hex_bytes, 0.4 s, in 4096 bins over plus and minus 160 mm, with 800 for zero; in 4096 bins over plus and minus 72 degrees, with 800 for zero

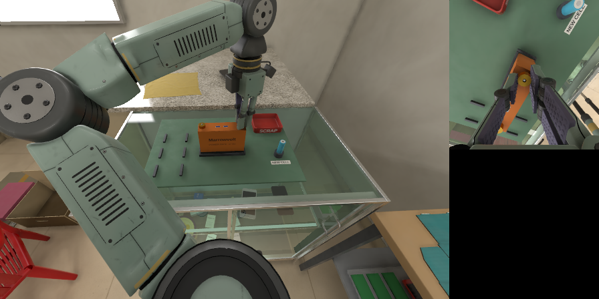R 50 294 400, 0 100 0, 47 0 -88, 18. Base. Head -3 47. Camera 434, 0 73 69, 100 0 0

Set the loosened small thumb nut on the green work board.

7FE8017F17FD7FF30EE00800800800800800
